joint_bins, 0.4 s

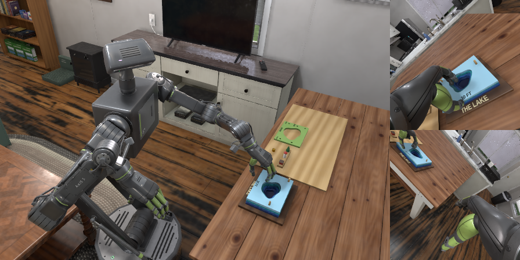R joints -32 68 81 133 91 -102 22, 302 -420 1087, 0 0 -100, 100 0 0, 96, tips 15 -12 123, 21 106 124, 4 106 125, -13 107 122, -28 104 102. L joints 64 10 -56 80 30 -77 40, 635 -18 934, 10 -4 -99, -96 26 -10, 48, tips 15 -15 124, 24 -78 125, 6 -78 125, -10 -41 62, -21 -40 56. Torso joints 398. Base. Camera 597 -986 1829, -21 79 -58, 96 27 2

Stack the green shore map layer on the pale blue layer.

128 128 128 128 128 128 128 255 128 128 128 128 128 128 128 128 128 128 128 128 128 128 128 130 128 129 129 129 125 128 126 128 128 128 128 128 128 128 128 128 128 128 131 128 128 131 128 128 128 128
